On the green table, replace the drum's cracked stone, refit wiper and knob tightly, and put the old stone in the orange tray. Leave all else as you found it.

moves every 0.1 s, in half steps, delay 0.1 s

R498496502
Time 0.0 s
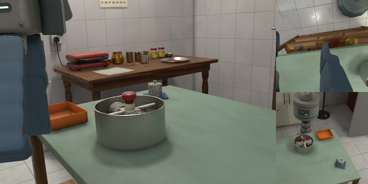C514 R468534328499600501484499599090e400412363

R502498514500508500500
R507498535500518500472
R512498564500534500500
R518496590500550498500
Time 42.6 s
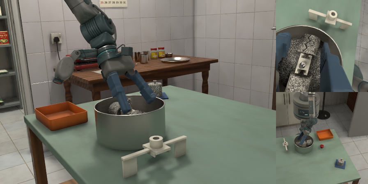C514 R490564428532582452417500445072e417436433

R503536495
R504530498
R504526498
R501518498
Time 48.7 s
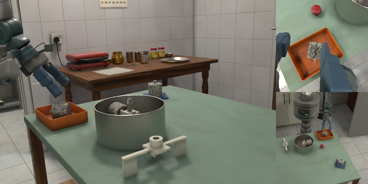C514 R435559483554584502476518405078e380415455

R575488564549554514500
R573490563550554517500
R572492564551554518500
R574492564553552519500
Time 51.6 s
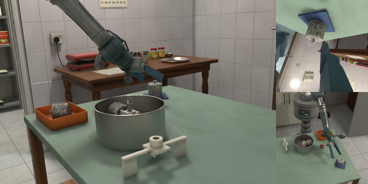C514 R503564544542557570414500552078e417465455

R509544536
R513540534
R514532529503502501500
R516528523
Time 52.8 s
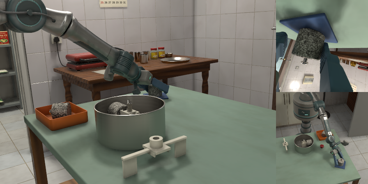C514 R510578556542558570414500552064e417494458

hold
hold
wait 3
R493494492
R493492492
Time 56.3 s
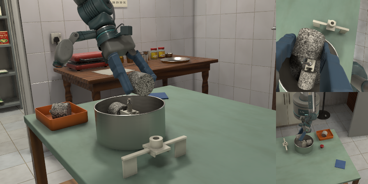C514 R492550427533583454417503445062e412426430

R497504493
hold
R498494499500500500500
hold
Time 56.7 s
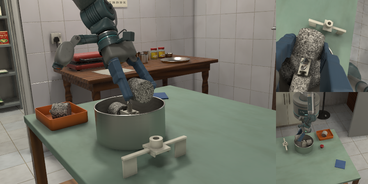C514 R492551426532582453417500445062e413427430

R498496499
hold
hold
R500496500501500498500
R502496501
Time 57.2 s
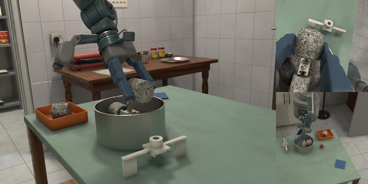C514 R492551426531582452417500445062e413427430

R502496501
hold
hold
R500514500499496497500
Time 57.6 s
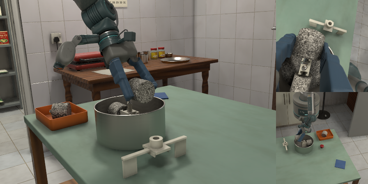C514 R492552426532582453417500445062e413428430

R502532504499492497500
R502542504
R500540503
R497538500
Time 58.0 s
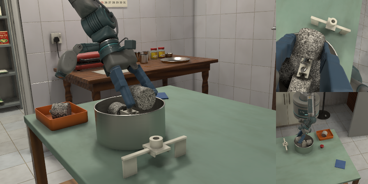C514 R493559427534582453419500442062e416433432

R496532499
R496522499
R496516499
R497512500
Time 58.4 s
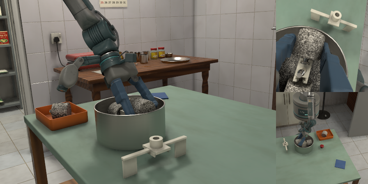C514 R493566427534582453419500442062e419437433

R497510500
R497512500
R497514500
R497516500500498500500
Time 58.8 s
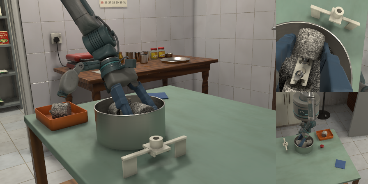C514 R492570427534582453419500442062e420440434

R498516499
R498514499
R498510499
R498504499
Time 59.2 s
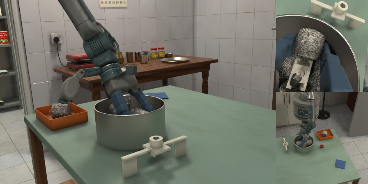C514 R492574427534582453419500441062e421443434

hold
hold
R498500496500500500510
hold
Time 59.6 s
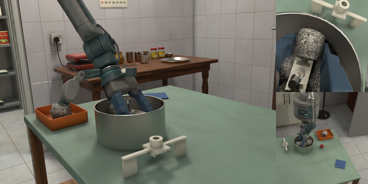C514 R493575427534582454419501441062e421443434

hold
R498498499
R496486499
R491466499
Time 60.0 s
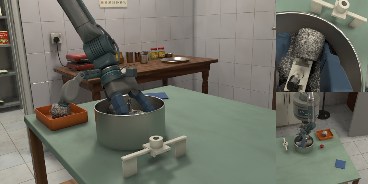C514 R492574427534582454419500441072e421443434

R488442499
R490420503
R495414494502502504476
R503418472508506513500
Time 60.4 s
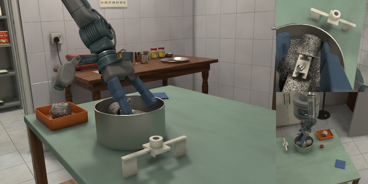C514 R491559428534582454419500441072e415431432

R511438444515510521500
R521464422525510527500
R525488411533508530500
R527500410539504528500
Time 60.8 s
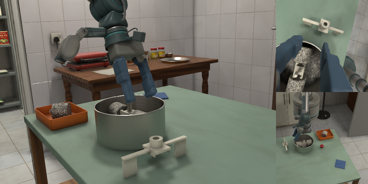C514 R495551413514593467416494446048e417426416

R525512418541502522500
R524522427541500514500
R517528444532498509500
R510530466523498505500
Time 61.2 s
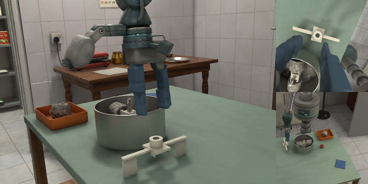C514 R500556398501600494417498445048e424432399

R503524485512500503500
R499512497504500501500
hold
R496496502
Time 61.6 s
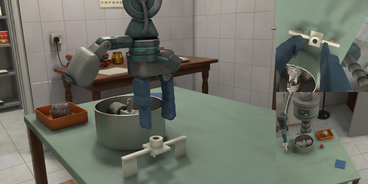C514 R501559396500600500417500445048e426435395

hold
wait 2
R498498503
hold
hold
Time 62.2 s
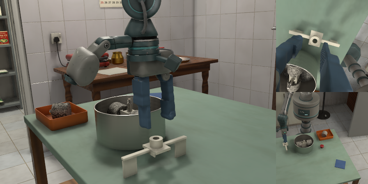C514 R501559396500600500417500445048e426435396

hold
R499514502
R501532503
R502544504
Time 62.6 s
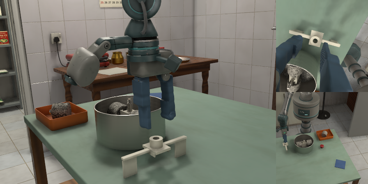C514 R501562396500600500417500445048e427438396

R502542504
R502534504
R504524505
R501512503
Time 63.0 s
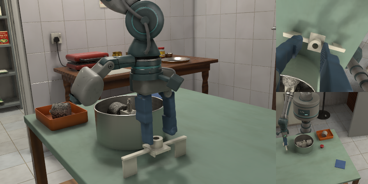C514 R502570397500600500417500445048e430443396

R499502502500500500464
hold
hold
hold
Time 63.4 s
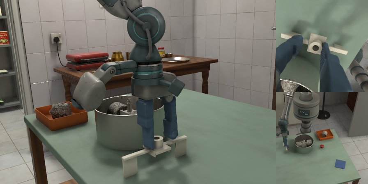C514 R502572397500600500417500445032e430444396

hold
hold
R498494499
R498476499
R498450503
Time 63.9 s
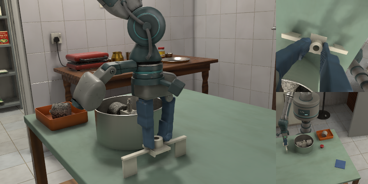C514 R502571397500600500417500445029e430443396

R493418517500498500500
R486398536
R474390567500498500500
R464398596
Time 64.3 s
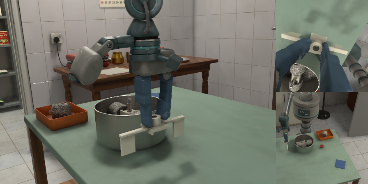C514 R501554402500600500417500444029e422430400

R458416619500498500500
R454440631499496502500
R454476631
R457508617502498501500
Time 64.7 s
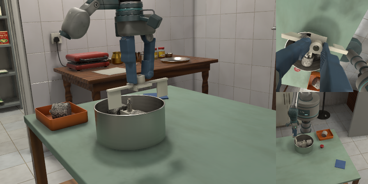C514 R492538427501600499418500442029e413420413

R469534579
R485542538503498500500
R495528511
R497508500
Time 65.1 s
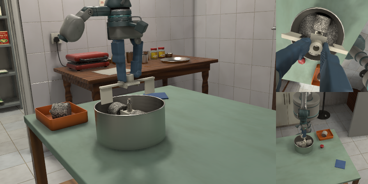C514 R487545442500600499419500442029e414423419

hold
hold
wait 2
R500498497
R500498497
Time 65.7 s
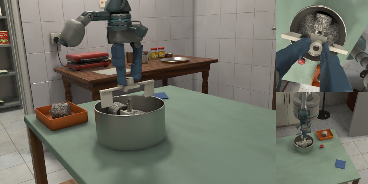C514 R487546442500600500419500441029e414423419

hold
hold
R497516500
R496534502
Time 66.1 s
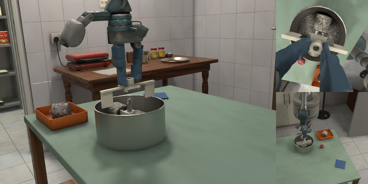C514 R487546442500600500419500441029e414424419

R496540502502500501500
R496534502
R497532500
R497530500
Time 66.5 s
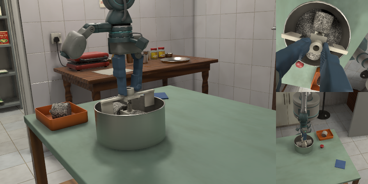C514 R486555442500600500419500441029e417428420

R498532499
R498530499
R498526499
R498518499
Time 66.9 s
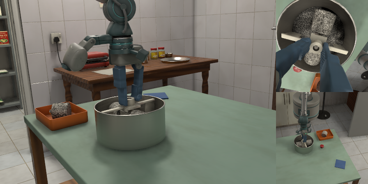C514 R486562442500600500419500441029e420432421

R498508499
hold
hold
R497502498500500500515
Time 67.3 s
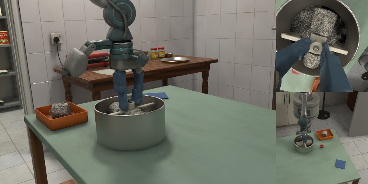C514 R486563443500600500419500441029e420433421

hold
hold
hold
R497482498
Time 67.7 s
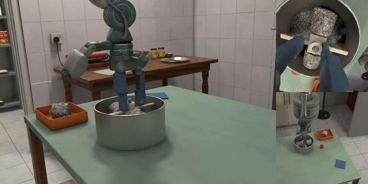C514 R486564442500600500419500441044e421433421

R494460495
R487438511500492500518
R482428542500476500500
R474440578498460499500
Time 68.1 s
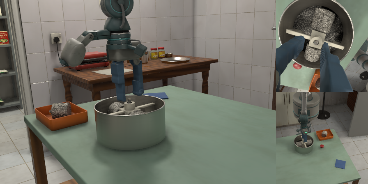C514 R484553446500600501424500435052e415426422

R467468603497446500500
R464502617499438501500
R464530616501436502500
R468554600502440499500
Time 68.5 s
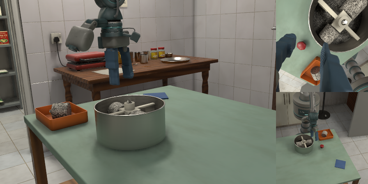C514 R477552469499600499458499409062e412428434

R473576579502448499500
R482582553502462499500
R489572525502478500500
R495546507502490500500
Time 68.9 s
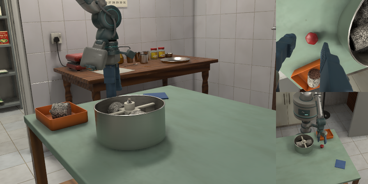C514 R473568482499600499487499401062e414440444

hold
R500500498
hold
R498498498500500500500
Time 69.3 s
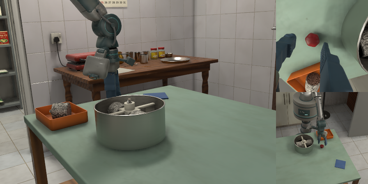C514 R473571482500600500488500401062e414441444

R500508500
R500526502
R500542502
R498544504502500498500
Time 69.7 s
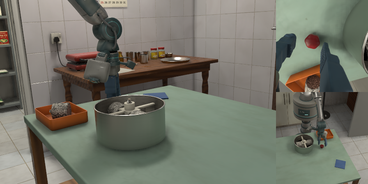C514 R473576483499600499488499401062e416445446

R498538504
R498526504
R500516504
R500508502
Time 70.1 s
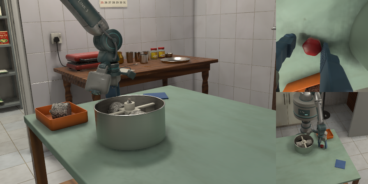C514 R474583484500600500488500401062e417450447

hold
hold
R498496498500500500464
hold
hold
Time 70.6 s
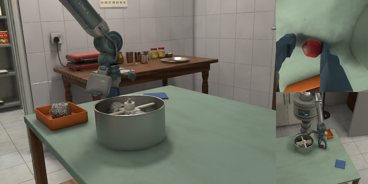C514 R474584484500600500488500401062e418451448

hold
hold
hold
R500484496
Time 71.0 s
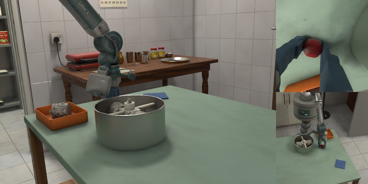C514 R474584485500600500488500401042e418451448

R500460496
R501424490500498500500
R505392477500494500500
R515376452500490500500
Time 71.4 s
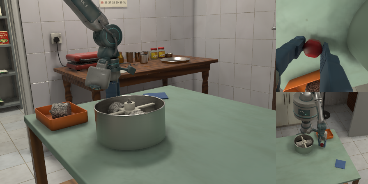C514 R474573483501600500489500401042e414441444

R525380423500488502500
R534398397498488502500
R542424378498486502500
R544454369498486500500
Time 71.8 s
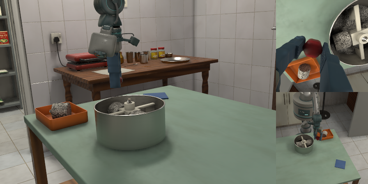C514 R480550466500600500498500400042e412426430

R544484368498486500500
R535508393498490500500
R524526429498494500500
R511526465498496498500
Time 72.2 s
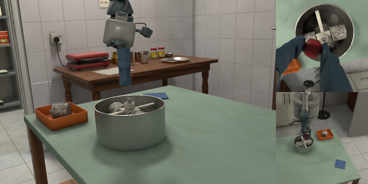C514 R489548442499600500507500400042e417427419

R503514486
hold
hold
hold
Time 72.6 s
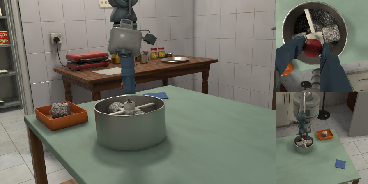C514 R490551439500600500509500400042e418428418

R498510502
R498520502502500500500
R498522502
R500514500
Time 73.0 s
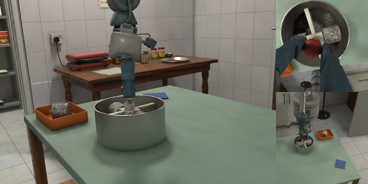C514 R490555439500600500509500400042e419430418

R498512498
R498510498500502500500
R494506499500518500500
R490500501500540500500
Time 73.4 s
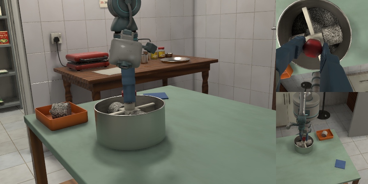C514 R490558439500600500504500400042e420431419

R488498502502564500500
R484498505502582500500
R483498509502600500500
R481498513502614499500
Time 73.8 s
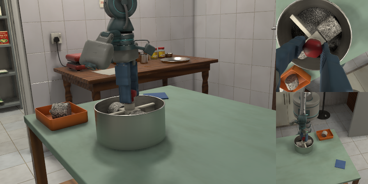C514 R487558440500600500448500415042e418429420

R484498517503620501500
R488498520503622500500
R493498522504622498500
R498498523505620498500
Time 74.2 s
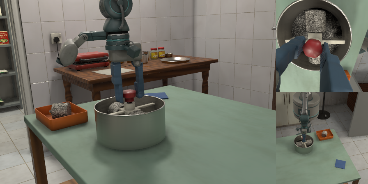C514 R484558444500600498401500488042e417429422

R503498523504620498500
R508498521504620498500
R513498519503620497500
R517498516502620496500
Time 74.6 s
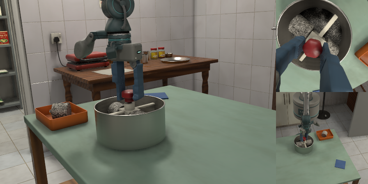C514 R486558448499600499429500570042e418431424

R518498510501620496500
R520498506502620497500
R521498501501620496500
R521498496500620496500
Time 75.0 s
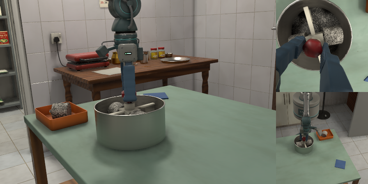C514 R490558450498600499511501599042e420434425

R519498492500620496500
R517498488501620496500
R513498483501620497500
R509498480500620497500
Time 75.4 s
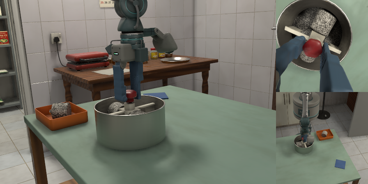C514 R494558447499600500585501553042e422436423

R504498479499620497500
R499498478499620497500
R494498479498620498500
R490498479500620498500
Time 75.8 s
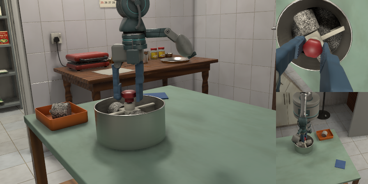C514 R495558443499600501594501467042e422435420

R485498482499620498500
R484498486500612500500
R487498493499570501500
hold
